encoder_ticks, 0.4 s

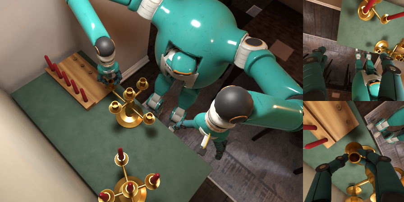R joints 117 83 -107 132 -82 68 110, 356 -239 198, -1 0 -100, -74 67 1, 18, tips 0 -18 145, 12 18 146, -12 18 146. L joints 114 63 -61 84 -73 114 -37, 489 208 442, 0 0 -100, 0 -100 0, 126, tips 0 75 145, 12 -74 147, -12 -74 147. Torso joints 458. Base. Camera 746 138 1014, -44 -17 -88, -52 85 10
3384,2994,835,3550,1116,2818,3298,18,0,-18,145,12,18,146,-12,18,146,3346,2762,1356,3003,1217,3346,1622,126,0,75,145,12,-74,147,-12,-74,147,458,0,0,2048

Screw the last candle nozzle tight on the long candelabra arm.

3384,2992,839,3553,1117,2824,3475,3,0,13,128,12,-6,135,-12,-8,135,3345,2763,1356,3004,1218,3346,1622,126,0,75,145,12,-74,147,-12,-74,147,458,0,0,2048
